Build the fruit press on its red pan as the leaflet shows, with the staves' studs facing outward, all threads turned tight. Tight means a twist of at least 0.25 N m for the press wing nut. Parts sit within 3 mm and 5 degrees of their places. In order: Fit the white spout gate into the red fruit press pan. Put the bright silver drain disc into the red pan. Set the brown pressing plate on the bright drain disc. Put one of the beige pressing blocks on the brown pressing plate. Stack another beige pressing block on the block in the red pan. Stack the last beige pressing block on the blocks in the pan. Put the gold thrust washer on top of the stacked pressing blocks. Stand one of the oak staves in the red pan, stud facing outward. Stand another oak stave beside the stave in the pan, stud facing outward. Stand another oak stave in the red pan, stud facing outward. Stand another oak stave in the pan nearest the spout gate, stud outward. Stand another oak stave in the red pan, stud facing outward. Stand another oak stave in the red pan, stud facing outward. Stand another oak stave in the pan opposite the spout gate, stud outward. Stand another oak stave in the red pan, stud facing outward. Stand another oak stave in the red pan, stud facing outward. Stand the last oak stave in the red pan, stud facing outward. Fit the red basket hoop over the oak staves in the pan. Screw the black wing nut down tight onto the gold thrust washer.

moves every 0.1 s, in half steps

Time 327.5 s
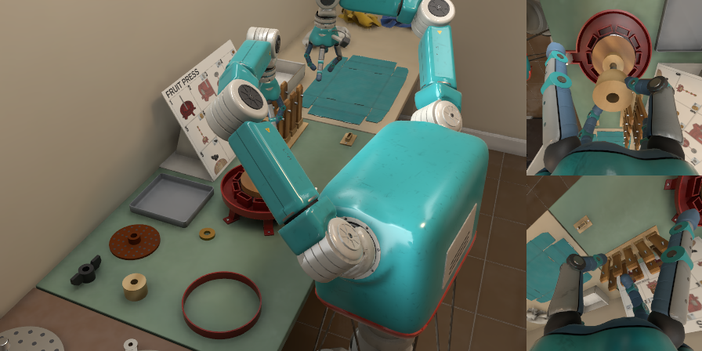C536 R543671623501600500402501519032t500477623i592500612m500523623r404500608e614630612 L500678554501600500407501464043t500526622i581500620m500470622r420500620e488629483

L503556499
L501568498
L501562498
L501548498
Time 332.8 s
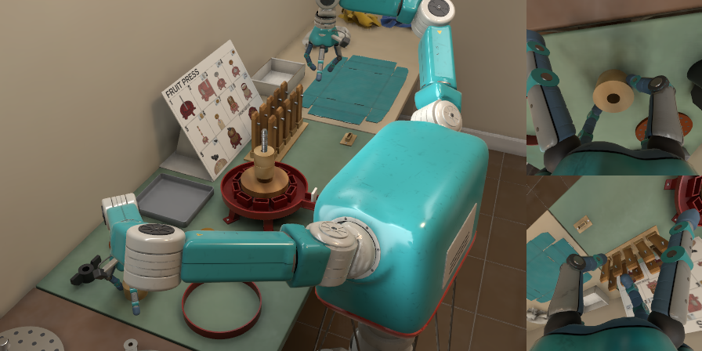C536 R543671623501600500402501519032t500477623i592500612m500523623r404500608e614630612 L426736472499600500403499476048t500530624i596500609m500469623r408500612e457656412

Lt500493498m500510497
Lt500479490i496500503m500530485r499500499
L503494499t500468480i495500504m500544469r501500501
L503476499t500466477i495500504m500547464r504500503
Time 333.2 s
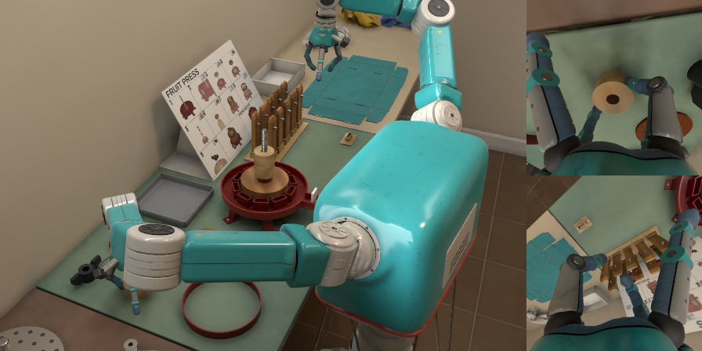C536 R543671623501600500402501519032t500477623i592500612m500523623r404500608e614630612 L426735472499600500403499476043t500527622i592500612m500470622r409500613e457656412

L502454501t500466477i495500504m500547464r504500503
L511434508t500467478i495500504r504500503e511470497
L526420519t500467479i494500504r505500503
L553418536500498500500i494500504m500547465
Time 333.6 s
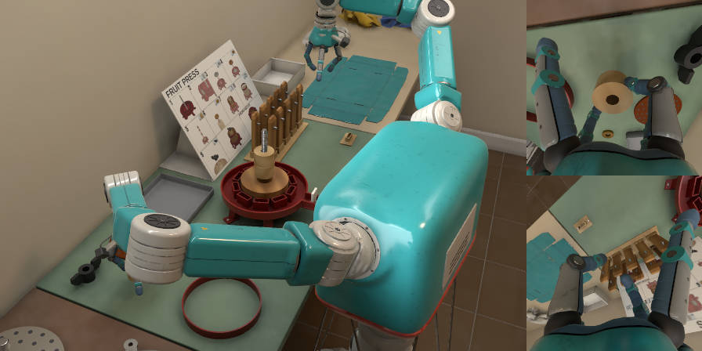C536 R543671623501600500402501519032t500477623i592500612m500523623r404500608e614630612 L430721475499600500403499475043t500526622i586500616m500470622r415500617e459650411

L577424551501496498500i494500504
L589432562i494500503r504500502
L594436567498496499500i494500503r505500503
L594440569e505458553
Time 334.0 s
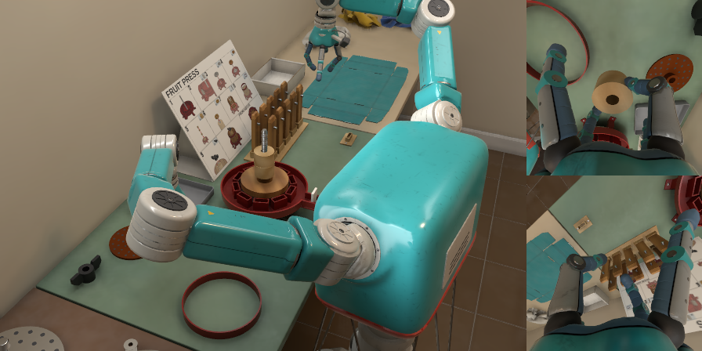C536 R543671623501600500402501519032t500477623i592500612m500523623r404500608e614630612 L450706489500600500404500473043t500526622i579500620m500470622r419500620e460643416

L592442570500496500500i495500502r504500502e509456559
L588442573e509460567
L585442578501496498500e513462577
L580442584
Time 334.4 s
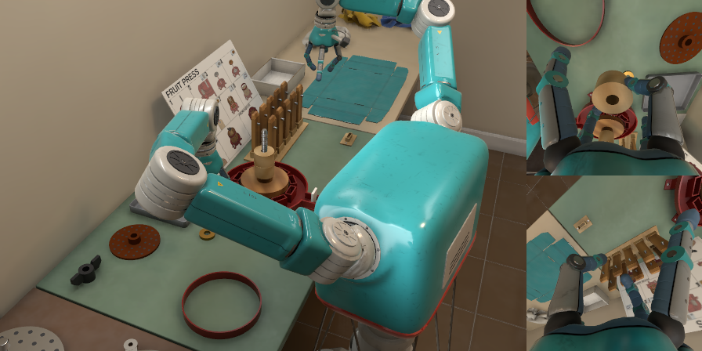C536 R543671623501600500402501519032t500477623i592500612m500523623r404500608e614630612 L469694505500600500405500470043t500526622i575500622m500470622r423500621e463633431

L576442587500498500500r502500500
L569442590500496500500
L566442593
L564442596500496500500
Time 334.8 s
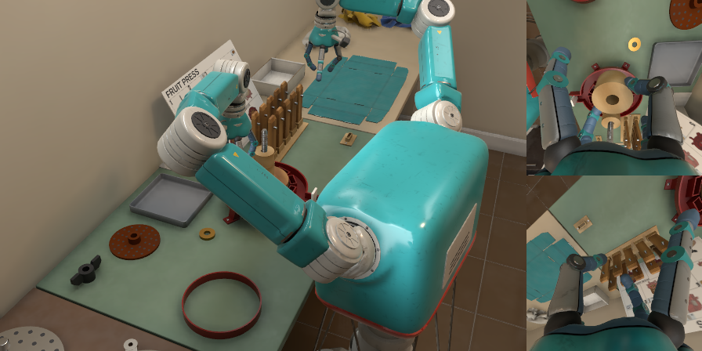C536 R543671623501600500402501519032t500477623i592500612m500523623r404500608e614630612 L485682525500600500405500468043t500526622i575500622m500470622r425500621e470627452

L560442599
L558444599502496501500
L554450598
L547462585
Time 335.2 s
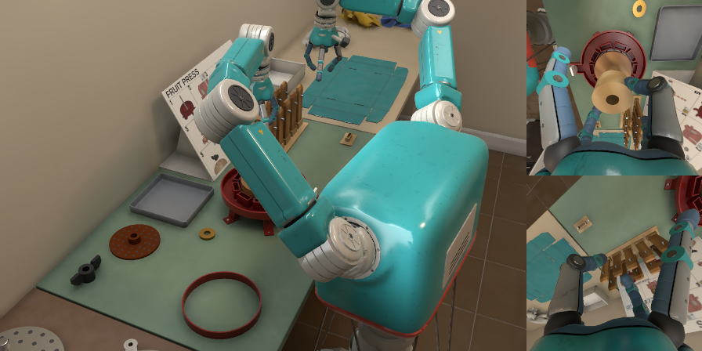C536 R543671623501600500402501519032t500477623i592500612m500523623r404500608e614630612 L497671547500600500406499465043t500526622i575500622m500470622r425500621e484624474

L537476566
L520500534
L506518510
L500516500
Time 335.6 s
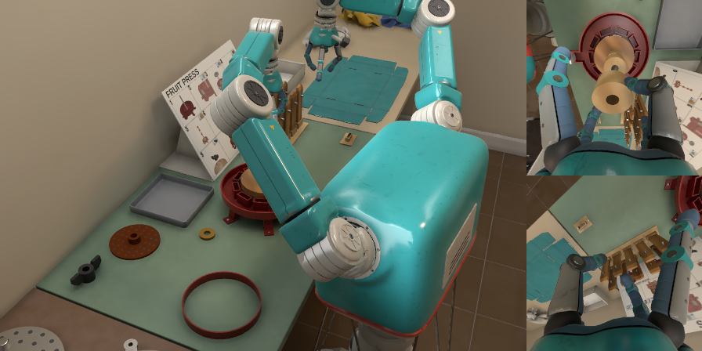C536 R543671623501600500402501519032t500477623i592500612m500523623r404500608e614630612 L501672553500600500406500465043t500526622i575500622m500470622r425500621e490626482

hold
Lm500548464r500500501
hold
hold
L498502499501500498500
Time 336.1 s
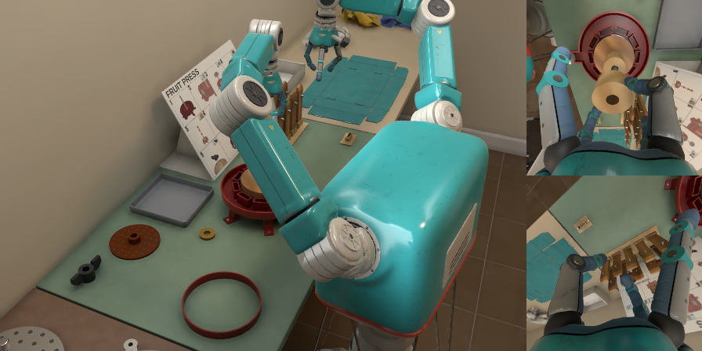C536 R543671623501600500402501519032t500477623i592500612m500523623r404500608e614630612 L501672553500600500406500465043t500526622i575500622m500470622r424500622e490627482

L498508499
L498510499
L498512499
L500524500
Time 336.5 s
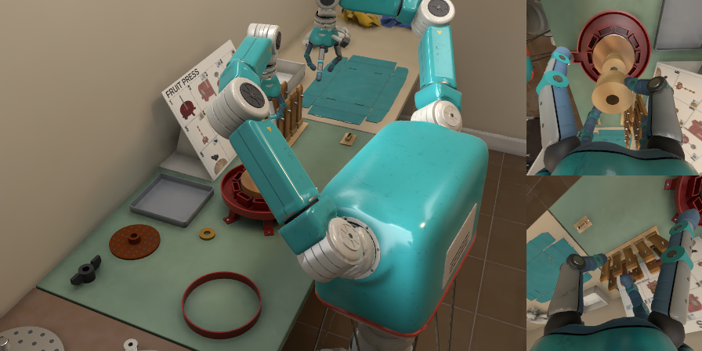C536 R543671623501600500402501519032t500477623i592500612m500523623r404500608e614630612 L500675553500600501406501465043t500526622i575500622m500470622r425500622e488628482

L501538498
L501546498
L501548498
L503534499
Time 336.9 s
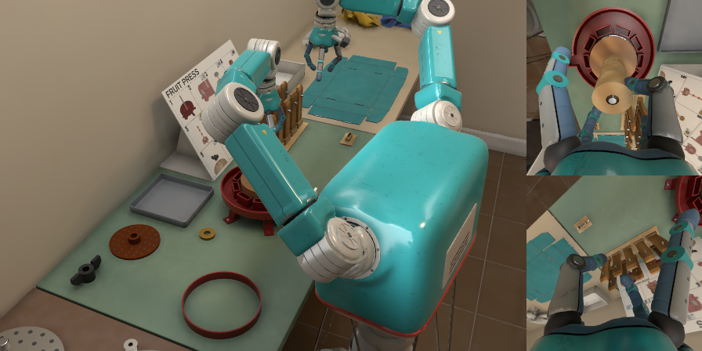C536 R543671623501600500402501519032t500477623i592500612m500523623r404500608e614630612 L500685553500600501406500465043t500526622i575500622m500470622r425500622e486631482

L503518499
L503506499
hold
hold
hold
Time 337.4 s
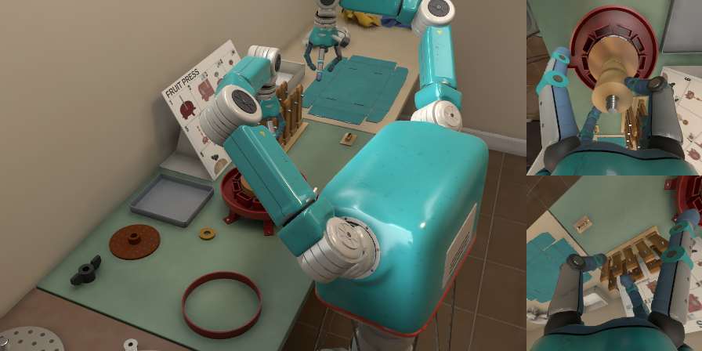C536 R543671623501600500402501519032t500477623i592500612m500523623r404500608e614630612 L500688554500600501406501465043t500526622i575500622m500470622r425500622e485632483

L501502498t500482492m500529487
L501506498t500501500m500501500
L500508500t500501500m500499500
L500508500t500502500m500498500
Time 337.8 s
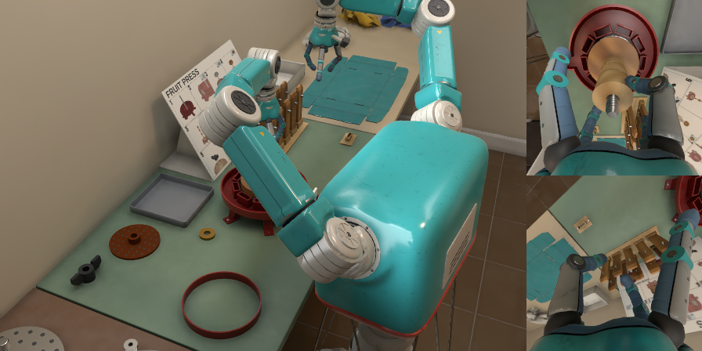C536 R543671623501600500402501519032t500477623i592500612m500523623r404500608e614630612 L500690554500600501406501465047t500529623i575500622m500468623r425500622e485632483

Lt500502500m500497500
L503496499t500508500i506500497m500494500r494500497
L503478499t500508500i513500493m500494500r488500493
L501456498m500496500r488500493
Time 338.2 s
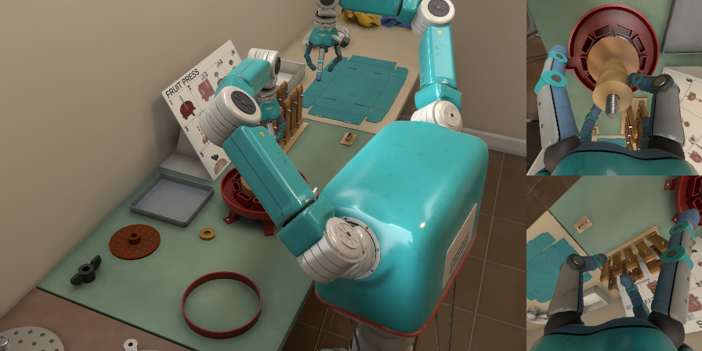C536 R543671623501600500402501519032t500477623i592500612m500523623r404500608e614630612 L500689554500600501406501465059t500535623i580500619m500463623r420500620e485632483

L501436498i514500491m500499500r489500493
L501428494i510500493r489500492
L494462474500502500500t500501501i507500494e497478476
L482506449500506500500i504500497e470486454
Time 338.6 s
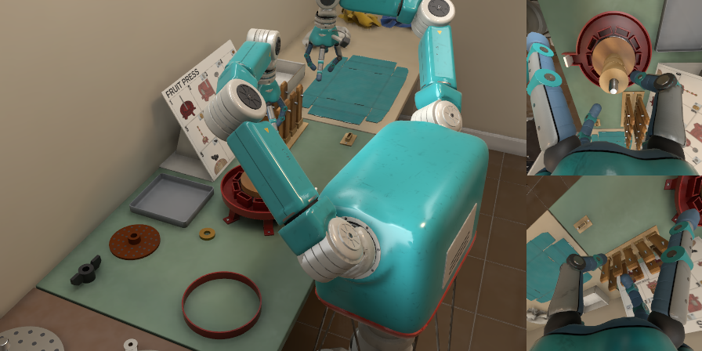C536 R543671623501600500402501519032t500477623i592500612m500523623r404500608e614630612 L500677551500600501406501466063t500538623i594500610m500462623r406500611e486627480

L471546427498512499500r498500498e446500436
L463568416500516500500
L454578416500518500500r499500499
L445580425500520500500r497500497
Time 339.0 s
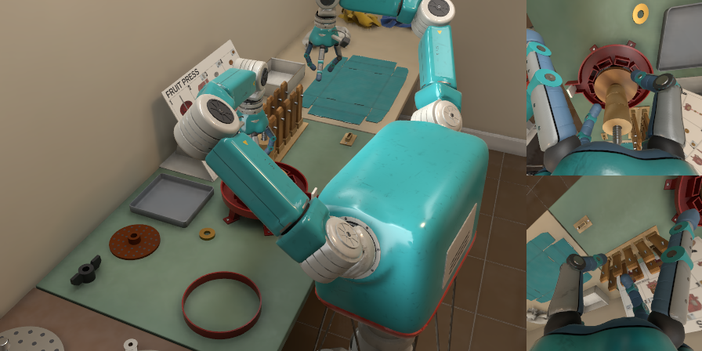C536 R543671623501600500402501519032t500477623i592500612m500523623r404500608e614630612 L493689537500600501403500475063t500538624i596500608m500462623r406500611e473629465

L432580440500520500500
L423580454500520500500r497500497
L419584465500520500500
L420586475499518502500
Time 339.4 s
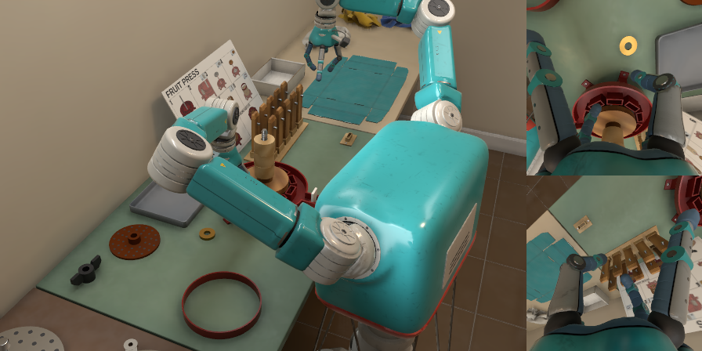C536 R543671623501600500402501519032t500477623i592500612m500523623r404500608e614630612 L474710524501600501400501492063t500538624i596500609m500462623r406500610e462640455

L437588482499514502500
L458586489500512500500
L479564493
L493538496499502502500
